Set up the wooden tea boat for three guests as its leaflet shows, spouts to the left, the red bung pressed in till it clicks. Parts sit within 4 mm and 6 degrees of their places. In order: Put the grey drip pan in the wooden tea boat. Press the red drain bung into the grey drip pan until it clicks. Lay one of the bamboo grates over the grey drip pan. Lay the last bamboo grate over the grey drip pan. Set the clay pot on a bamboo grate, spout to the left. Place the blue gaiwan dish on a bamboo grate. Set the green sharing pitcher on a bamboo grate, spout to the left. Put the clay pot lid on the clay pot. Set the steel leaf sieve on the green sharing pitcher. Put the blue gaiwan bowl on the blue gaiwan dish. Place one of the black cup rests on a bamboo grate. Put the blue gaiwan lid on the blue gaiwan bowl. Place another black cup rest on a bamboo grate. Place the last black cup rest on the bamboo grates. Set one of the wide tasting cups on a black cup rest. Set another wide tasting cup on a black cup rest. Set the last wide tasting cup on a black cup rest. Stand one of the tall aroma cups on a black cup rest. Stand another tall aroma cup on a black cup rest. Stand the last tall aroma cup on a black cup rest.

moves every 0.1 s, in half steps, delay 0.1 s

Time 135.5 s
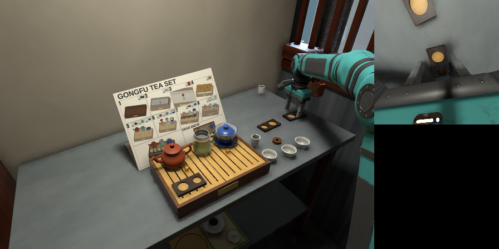C534 R618652479499600499464501593065

hold
hold
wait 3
R498496496
hold
hold
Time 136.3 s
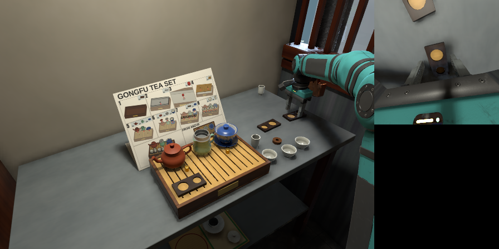C534 R619653480500600500463500593065

hold
R498510500
R498524502
R498532502
R498530500
R500518498
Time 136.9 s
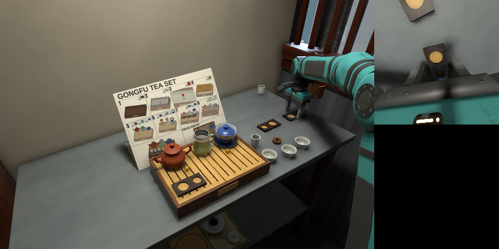C534 R619655480500600500463500593065

R500508496
R500500496
hold
hold
R500498498500500500478
hold
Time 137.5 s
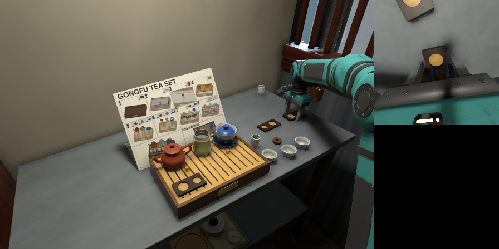C534 R619659480500600500463500593065

hold
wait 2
R498496498502500500493
R498496498502500500504
hold
R500496498500500500500
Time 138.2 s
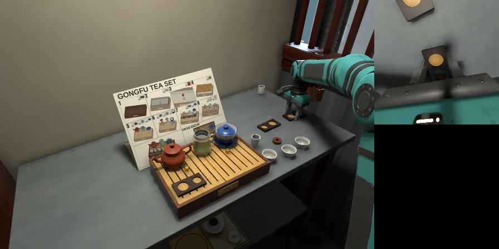C534 R619659480500600500463500593049

hold
hold
hold
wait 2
R500488498
R498474496
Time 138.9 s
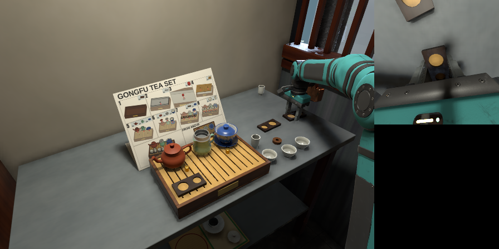C534 R619659480500600500463500593049

R491444491
R482418478
R459398454
R434394426500498500500
R412414402500496500500
